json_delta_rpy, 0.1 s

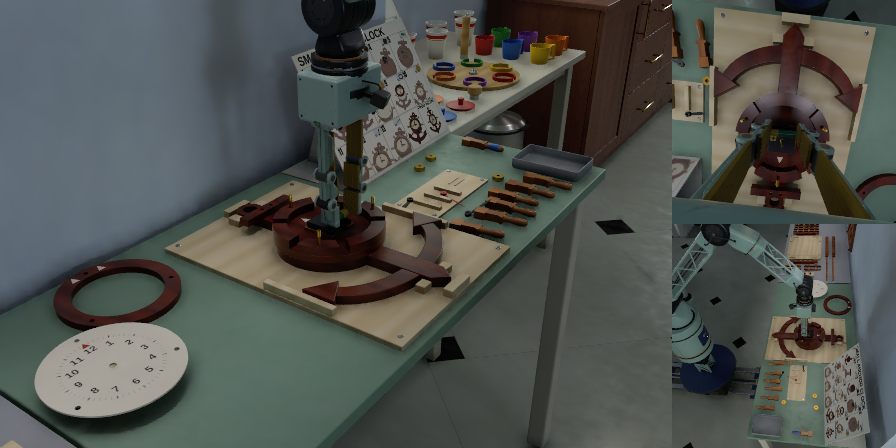R 867 -34 86, 0 0 -100, 2 100 0, 49. Base. Camera 175 898 657, 53 -71 -46, -80 -60 -1

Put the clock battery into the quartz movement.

{"arm": {"position": {"x": -0.4, "y": 0.3, "z": -2.8}, "grip": 0.22}}
